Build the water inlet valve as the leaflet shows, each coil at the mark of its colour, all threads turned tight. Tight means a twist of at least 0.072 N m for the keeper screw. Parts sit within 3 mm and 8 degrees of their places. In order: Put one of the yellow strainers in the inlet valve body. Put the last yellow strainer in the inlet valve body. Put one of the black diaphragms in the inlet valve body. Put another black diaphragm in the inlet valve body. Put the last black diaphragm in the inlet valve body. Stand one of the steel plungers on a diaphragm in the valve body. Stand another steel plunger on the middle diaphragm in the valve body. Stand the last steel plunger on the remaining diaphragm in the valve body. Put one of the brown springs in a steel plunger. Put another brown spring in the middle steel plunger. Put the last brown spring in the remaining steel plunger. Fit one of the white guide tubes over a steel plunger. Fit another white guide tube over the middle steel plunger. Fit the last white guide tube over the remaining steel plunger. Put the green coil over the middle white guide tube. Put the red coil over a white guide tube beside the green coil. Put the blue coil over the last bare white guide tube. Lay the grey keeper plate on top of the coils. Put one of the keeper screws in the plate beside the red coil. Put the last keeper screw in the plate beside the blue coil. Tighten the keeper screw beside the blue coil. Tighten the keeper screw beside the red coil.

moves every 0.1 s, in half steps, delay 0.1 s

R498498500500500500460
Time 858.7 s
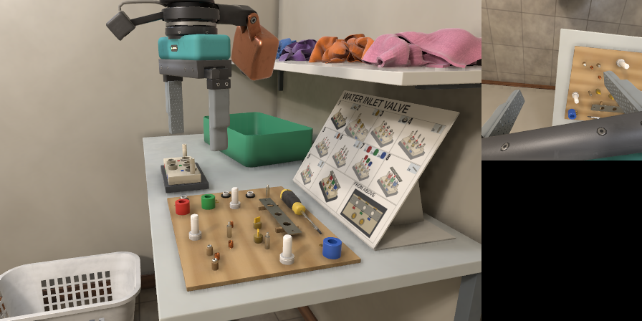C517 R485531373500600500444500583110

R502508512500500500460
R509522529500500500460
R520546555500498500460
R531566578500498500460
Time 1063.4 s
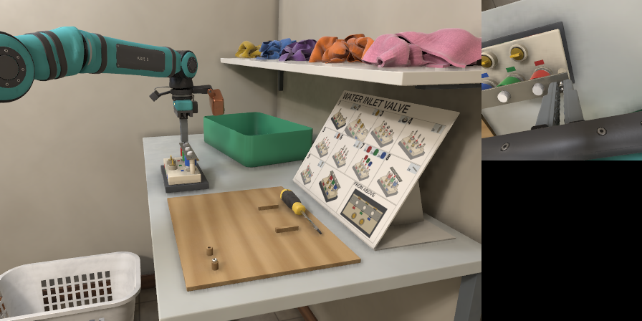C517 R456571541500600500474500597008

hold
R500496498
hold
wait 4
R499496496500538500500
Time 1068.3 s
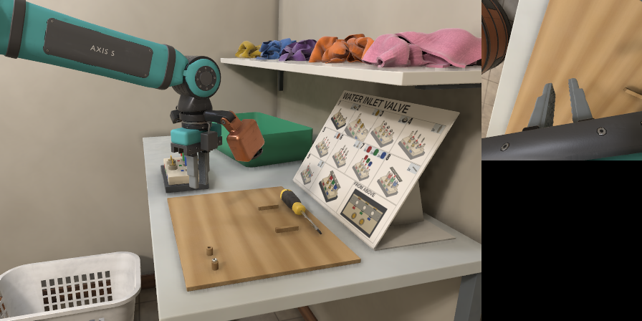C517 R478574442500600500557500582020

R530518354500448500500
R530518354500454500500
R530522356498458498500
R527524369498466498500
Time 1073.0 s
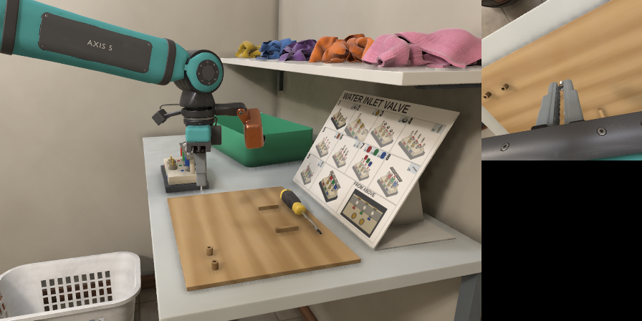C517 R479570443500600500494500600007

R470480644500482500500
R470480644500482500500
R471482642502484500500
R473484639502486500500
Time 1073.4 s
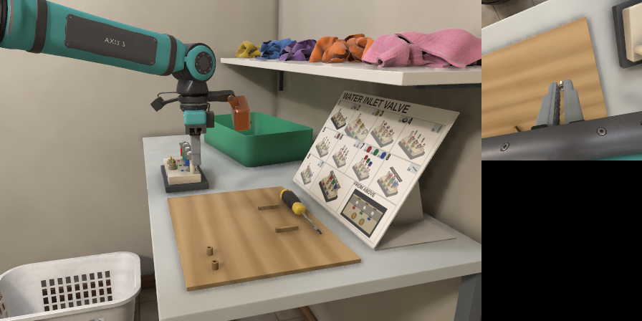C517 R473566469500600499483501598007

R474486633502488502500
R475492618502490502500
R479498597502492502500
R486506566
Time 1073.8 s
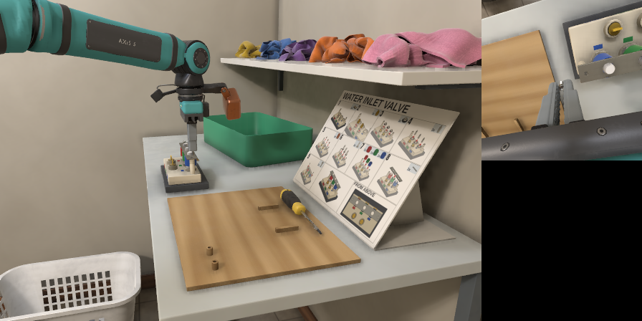C517 R468565493500600500475500597007

R491512540
R497512517
hold
hold
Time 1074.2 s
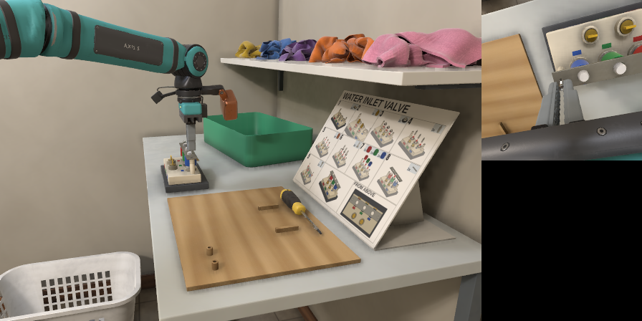C517 R467567500500600500474500597007

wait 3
R501496496
R501496494
hold
hold
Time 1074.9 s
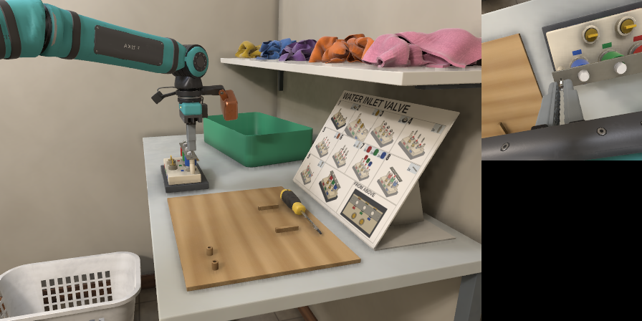C517 R467567500500600500474500597007

hold
R500498498
R500502498
R500506498
R500506498
R499504496
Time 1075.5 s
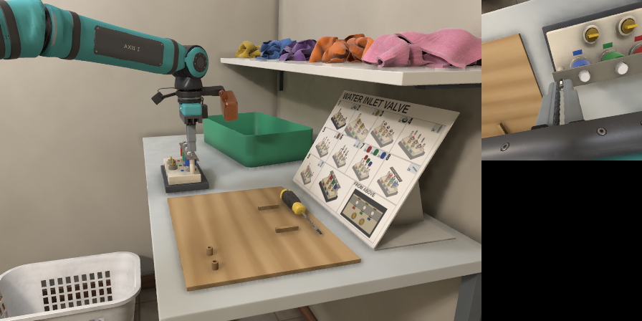C517 R467568500500600500474500597007

R499502496
R499502496
R500502498
R500504498
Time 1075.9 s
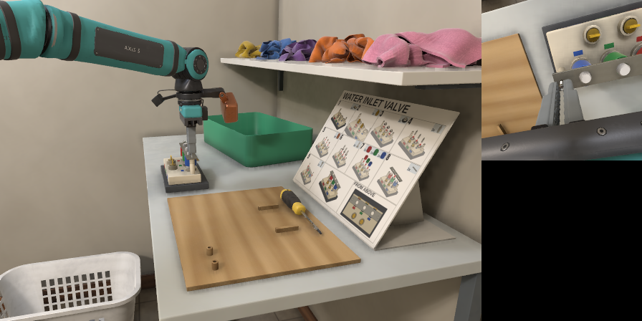C517 R467569500500600500474500597007

R498504498
R498504498
R500504498
R499504496
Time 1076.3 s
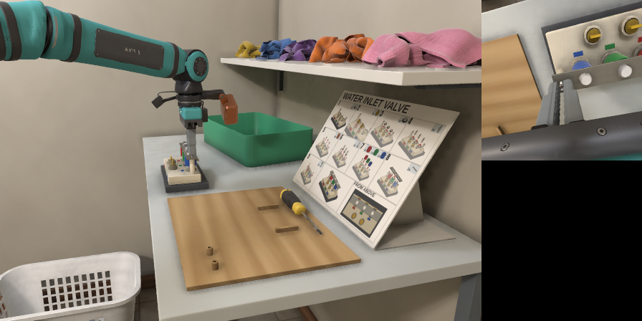C517 R467570500500600500474500597007

R499506496
R500504498
R500496498
hold
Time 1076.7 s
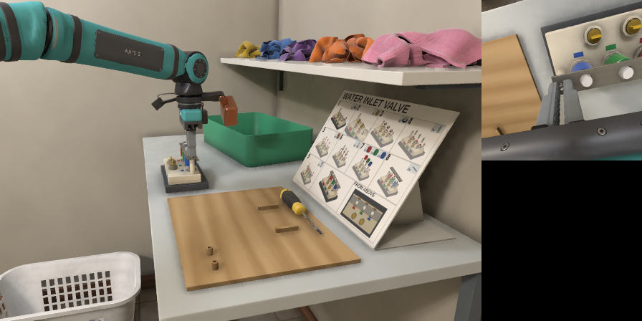C517 R467571500500600500474500597007

hold
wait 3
R499496496500542498500
R500496498500584498500
R500496498500616500500
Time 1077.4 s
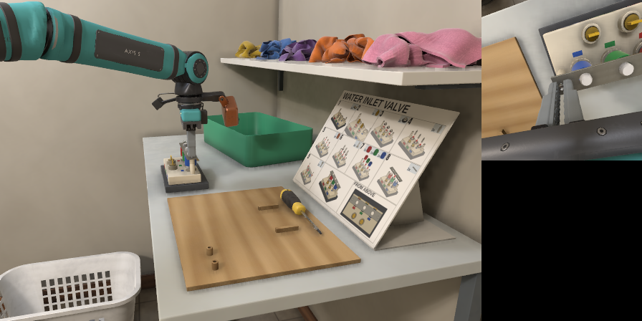C517 R467571500500600500487500599007

R500496498500622500500
R500496498500622500500
R502496498500622500500
R502496498500622500500
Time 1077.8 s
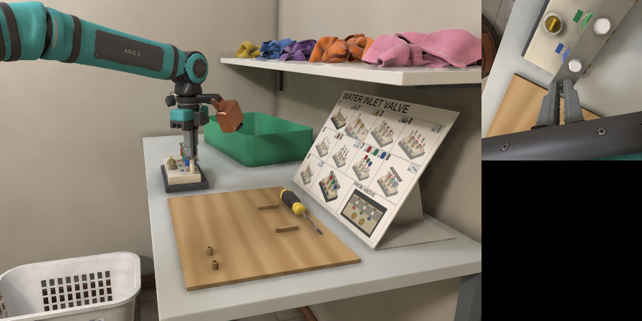C517 R467571500500600500559500581007

R502496498500622500500
R502496498500622500500
R502496498500622500500
R502496498500622500500
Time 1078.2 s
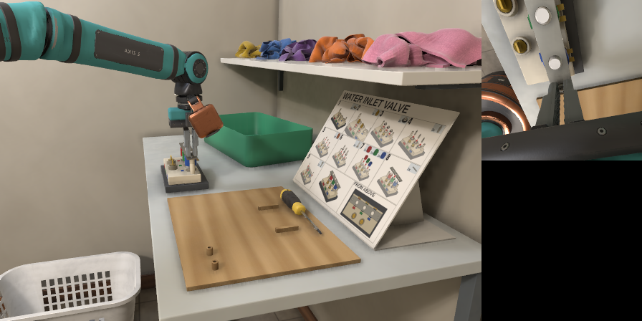C517 R467571500500600500599500517007

R502496498500614500500
R502496498500580500500
hold
hold
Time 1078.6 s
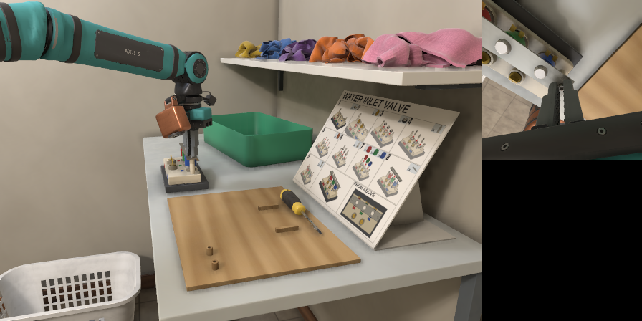C517 R467571500500600500590500456007

hold
hold
R500498498500500500500
hold
hold
hold
R500498498500500500500
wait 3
R500496498502456500510
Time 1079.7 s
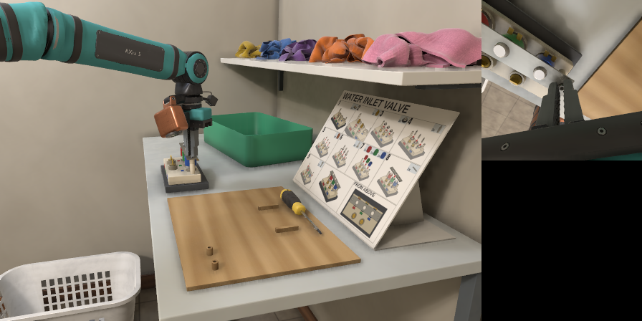C517 R467571500500600499589500454007

R502496498502414500507
R501496496502382500500
R499496496500376500500
R499498496500374498500
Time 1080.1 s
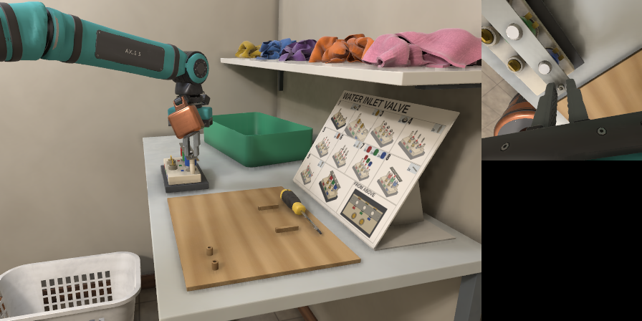C517 R467571500500600500600500494014

R500498498500372498500
R500498498500372500500
R500496498500372500500
R500496498502374500500
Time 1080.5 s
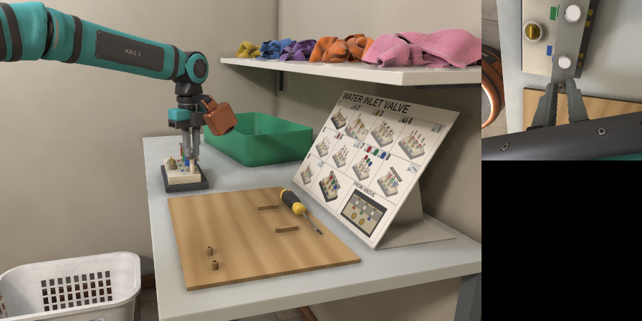C517 R467571500500600499574500568014

R499496496502374500500
R499498496502374500500
R500498498500372500500
R500498498500372500500
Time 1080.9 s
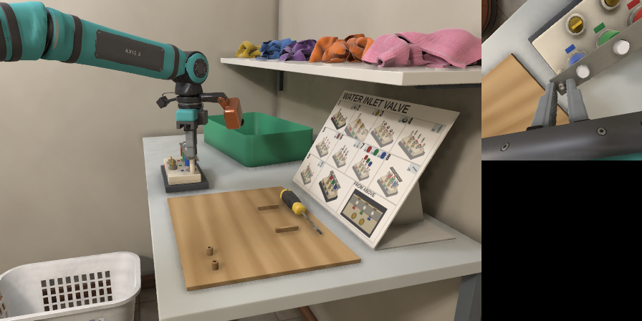C517 R467571500500600500503500600014

R500496498500372500500
R499496496502374500500
R499496496502374500500
R500498498500374500500
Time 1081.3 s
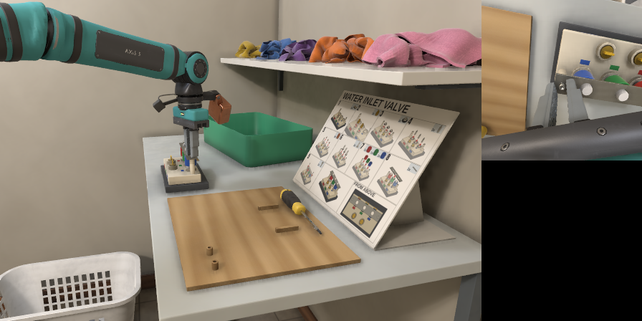C517 R467571500500600500430500572014

R500498498500372500500
R500498498500372500500
R500496498500372502500
R500496498500374502500
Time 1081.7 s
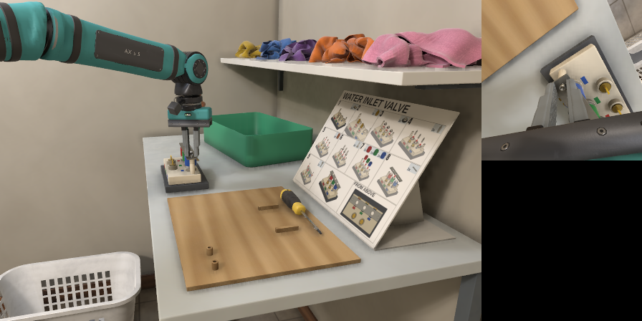C517 R467571500501600500400501500014

R500498498500374500500
R499498496500374500500
R497498496500372500500
R500498498498372500500
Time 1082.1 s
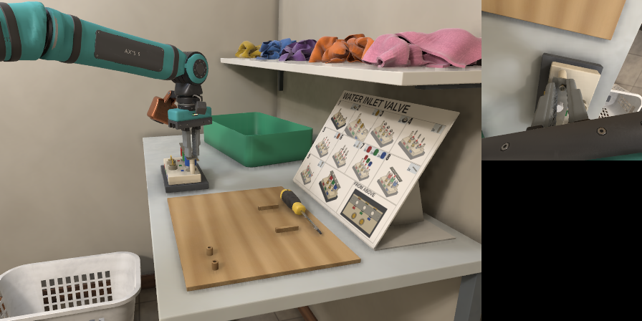C517 R467571500500600500430501428014

R500498498500372500500
R500496498500374500500
R500496498500374500500
R500496498498374500500
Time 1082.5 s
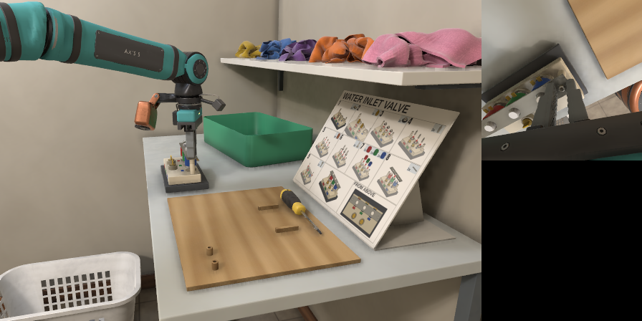C517 R467571500500600500503500400014

R500498498498396500500
R500498498500438500500
hold
hold
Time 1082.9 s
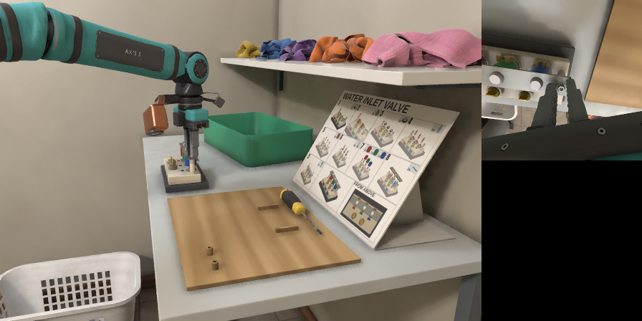C517 R467571500500600500563500422014

hold
R500496498500544500486
R500496498500588500500
R499496496500620500500
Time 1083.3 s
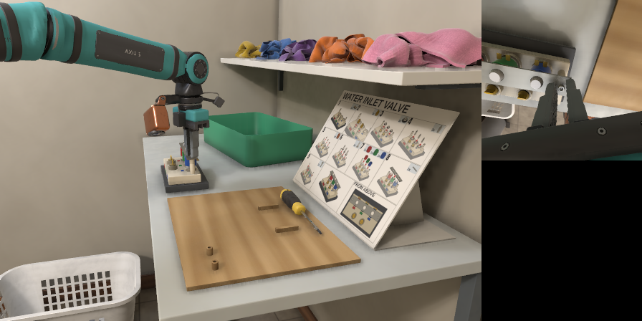C517 R467571500500600500560500420008

R499498496500624500500
R499498496500626500500
R500498498500626500500
R500498498500624500500
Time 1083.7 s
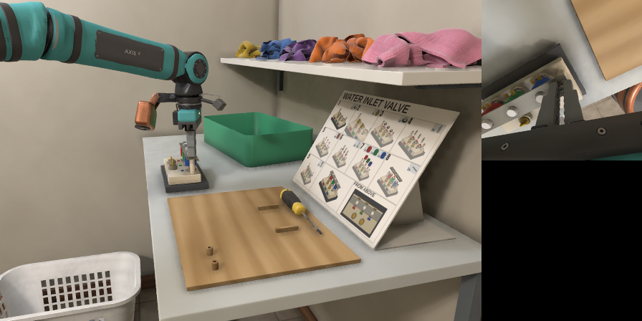C517 R467571500500600500488500401007

R500498498502624500500
R500498498502624500500
R500498498502626498500
R500498498500624500500
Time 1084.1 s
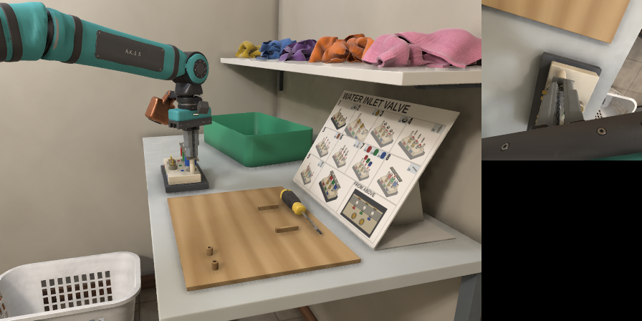C517 R467571500500600500421500438007

R500498498502624498500
R500498498502624500500
R502498498502626498500
R502498498500626500500
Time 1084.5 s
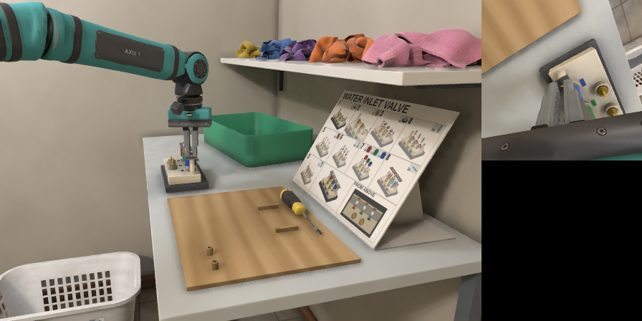C517 R467571500500600500401500512007

R502498498500624498500
R502498498500624498500
R502498498500624498500
R502498498500626498500
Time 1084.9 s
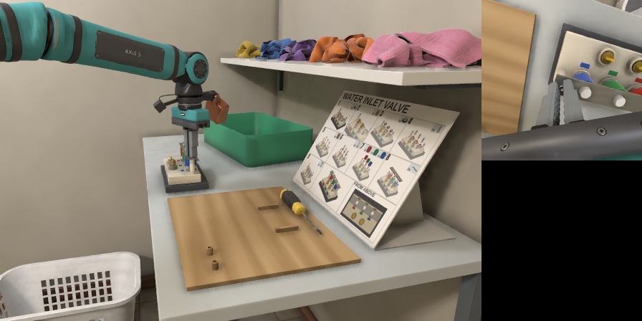C517 R466571500499600500438500579007

R502496498500624498500
R502496498500624498500
R502496498500624498500
R502496498500626498500
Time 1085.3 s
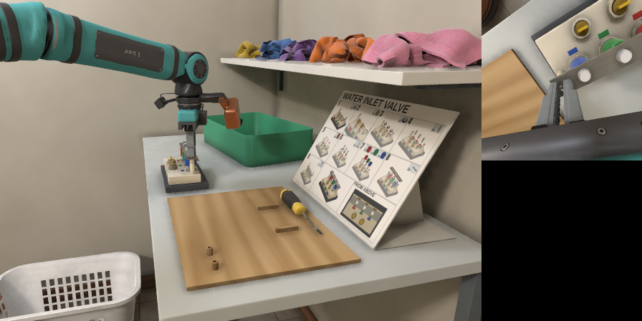C517 R466571500500600500512500599007

R502496498500626500500
R501496496500624500500
R501496496500624500500
R501496496498624500500
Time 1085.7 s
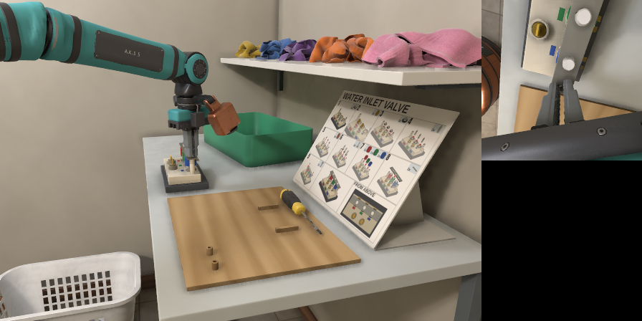C517 R467571500500600501579500562007

R501496496498626500500
R501496496498624500500
R501496496500618500500
R501496496500580500500
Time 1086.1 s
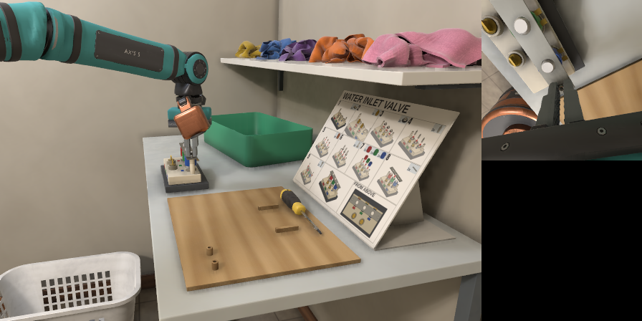C517 R467571500500600500599500488007

R501496496500540500500
hold
hold
hold
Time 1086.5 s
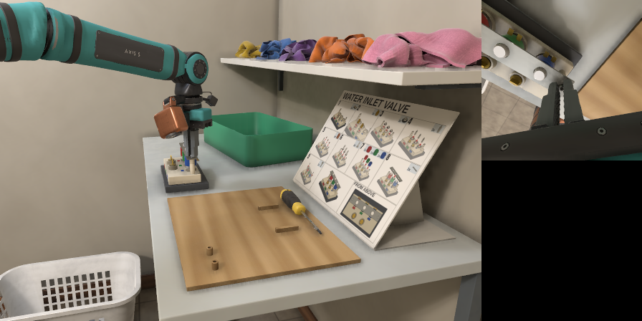C517 R467571500500600500588500453007

R500496498500500500500
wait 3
R500498498500500500500
hold
hold
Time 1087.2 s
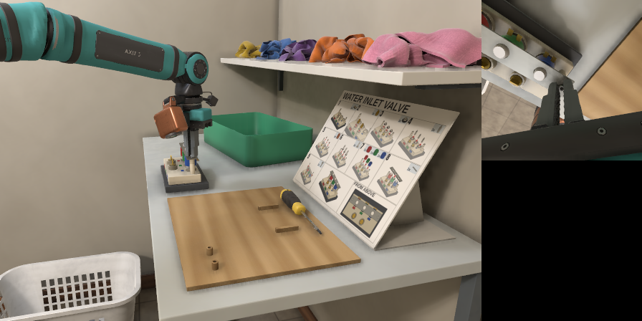C517 R467571500500600500588500453007

hold
R499496496500458500510
R501496496500416500507
R501496496500386500500
R500498498500378500500
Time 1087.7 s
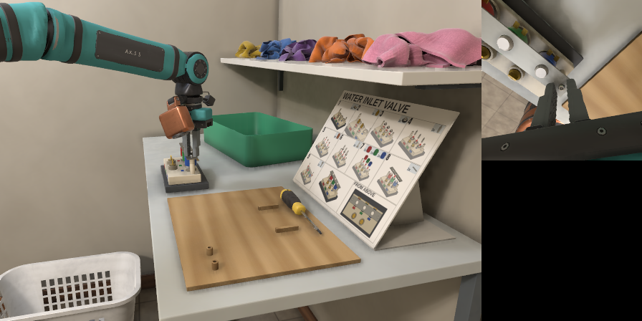C517 R467571500500600500596500473014

R498498498502374500500
R498498498502372500500
R499496496502372498500
R499496496500372498500
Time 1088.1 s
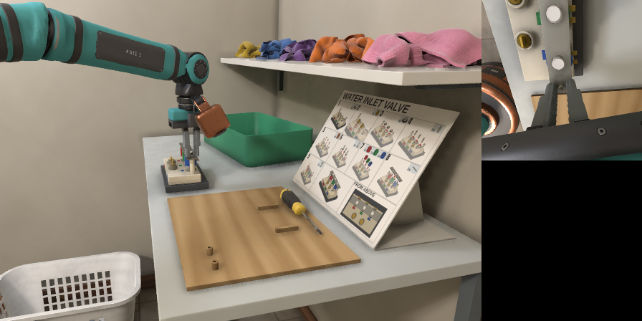C517 R467571500499600500587501549014

R499496496500372498500
R500496498500372500500
R500498498502374500500
R500498498502374500500
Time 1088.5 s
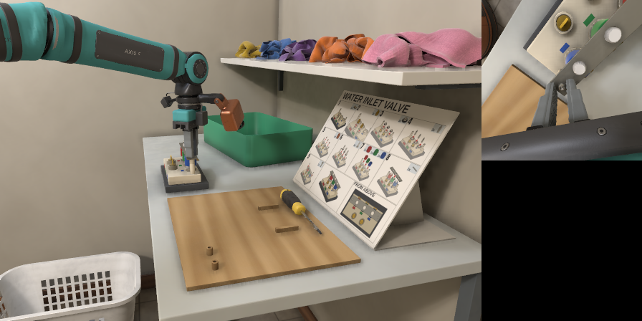C517 R467571500500600499525501597014

R499498496500374500500
R500496498500372500500
R500496498500372500500
R500496498500372500500
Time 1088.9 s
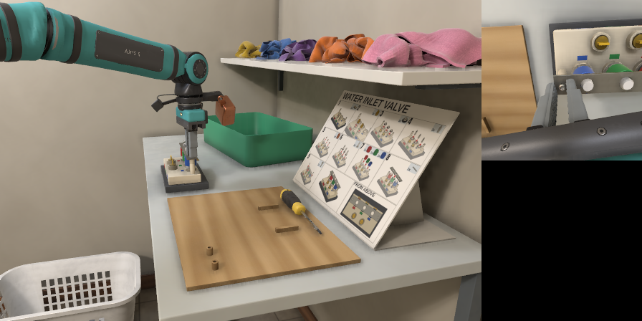C517 R467571500500600499448501586014

R499496496500372500500
R500498498500372502500
R500498498500374502500
R500498498500374502500
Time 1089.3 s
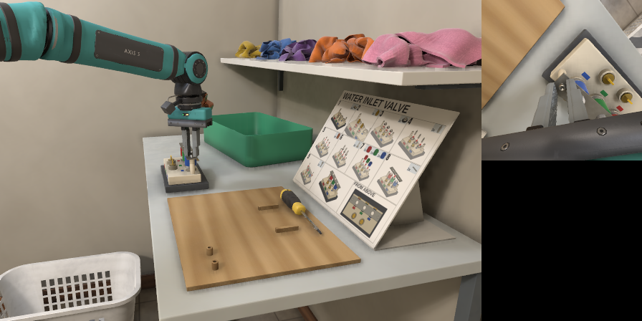C517 R467571500501600500402501522014

R499496496500374500500
R499496496500372500500
R500496498500372500500
R500498498500372502500
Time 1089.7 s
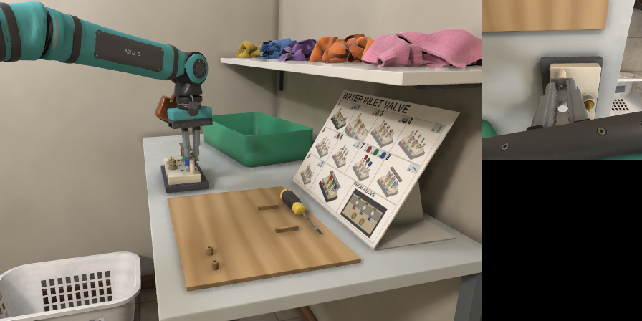C517 R467571500501600500416500446014

R500498498500374502500
R500498498500374500500
R500496498500372500500
R500496498500372500500
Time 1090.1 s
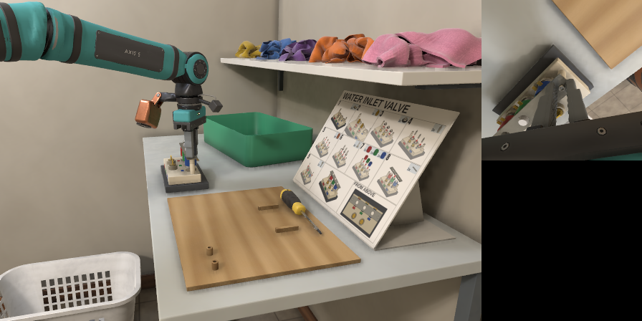C517 R467571500500600500481500402014

R500496498500372500500
R500498498500394500500
R499498496500436498500
R499498496500474498500
